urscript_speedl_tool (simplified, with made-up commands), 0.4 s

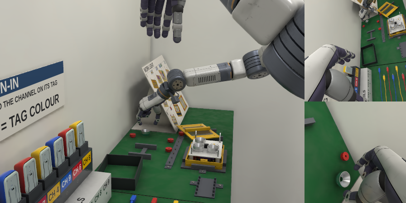R -9 478 1490, -4 94 33, -99 0 -13, 30, tips 15 15 124, 15 78 125, 6 44 74, -10 40 66, -21 39 60. L 36 59 779, 0 100 0, 22 0 -98, 96, tips 15 12 123, 21 -106 124, 4 -106 125, -13 -107 122, -28 -104 102. Base. Camera 538, 0 25 97, 100 -2 0

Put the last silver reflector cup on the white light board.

right: speedl(in_tool([-0.017, 0.012, 0.010, 0.00, 0.00, 0.00]), a=5)
right: rq_move(175)
right: set_thumb([0.000, 0.000, 0.000])
right: set_index([0.000, 0.000, 0.000])
right: set_middle([0.000, 0.000, 0.000])
right: set_ring([0.000, 0.000, 0.000])
right: set_little([0.000, 0.000, 0.000])
left: speedl(in_tool([0.000, 0.000, 0.000, 0.00, 0.00, 0.00]), a=5)
left: rq_move(0)
left: set_thumb([0.000, 0.000, 0.000])
left: set_index([0.000, 0.000, 0.000])
left: set_middle([0.000, 0.000, 0.000])
left: set_ring([0.000, 0.000, 0.000])
left: set_little([0.000, 0.000, 0.000])
set_base([0.000, 0.000, 0.000])
